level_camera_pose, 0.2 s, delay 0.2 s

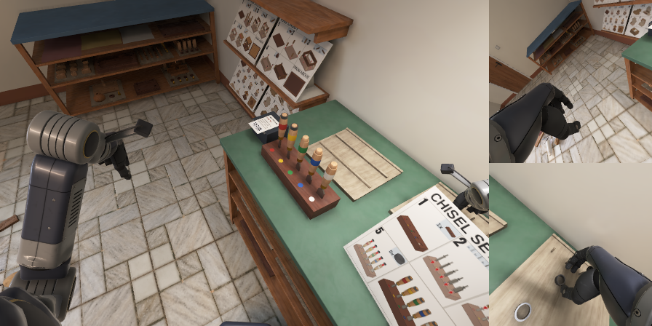R 663 659 370, -1 100 0, 85 0 53, 34, tips 15 23 124, 24 71 125, 7 71 125, -10 40 66, -21 39 59. L -290 444 362, 0 100 0, 38 0 -92, 17, tips 15 -25 125, 15 -69 126, 6 -43 74, -10 -41 66, -21 -39 59. Base. Camera 716, 0 76 65, 100 0 0
R666665342499600500585500553034t500500500i500500500m500500500r500500500l500500500 L427611341500600500538500408017t500500500i500500500m500500500r500500500l500500500 B500500500

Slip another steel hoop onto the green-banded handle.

R666673343500600500585500553034t500501500i500499500 Lt500501500
